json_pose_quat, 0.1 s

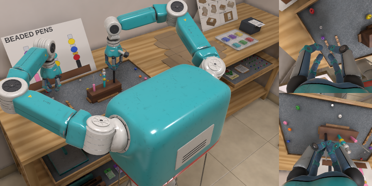R 459 -83 165, -6 1 -100, 65 76 -4, 0, tips 0 -4 123, 5 0 124, 0 8 123, -6 0 124. L 539 205 128, 0 -1 -100, 29 -96 1, 24, tips 0 18 123, 19 0 123, 0 -19 123, -19 0 123. Base. Camera -418 564 930, 56 -52 -65, -65 -76 6
{"right": {"position": [0.459, -0.083, 0.165], "rotation": [0.031, -0.347, -0.937, 0.007], "gripper": 0.000, "thumb": [0.000, -0.004, 0.123], "index": [0.005, 0.000, 0.124], "middle": [0.000, 0.008, 0.123], "ring": [-0.006, 0.000, 0.124]}, "left": {"position": [0.539, 0.205, 0.128], "rotation": [0.006, 0.989, 0.147, -0.002], "gripper": 0.024, "thumb": [0.000, 0.018, 0.123], "index": [0.019, 0.000, 0.123], "middle": [0.000, -0.019, 0.123], "ring": [-0.019, 0.000, 0.123]}, "base": [0.000, 0.000, 0.000]}

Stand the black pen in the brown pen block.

{"right": {"position": [0.459, -0.083, 0.159], "rotation": [0.030, -0.347, -0.937, 0.008], "thumb": [0.000, 0.003, 0.119], "index": [-0.007, 0.001, 0.117], "middle": [0.003, -0.004, 0.116], "ring": [0.001, 0.002, 0.120]}, "left": {"ring": [-0.018, 0.000, 0.123]}}
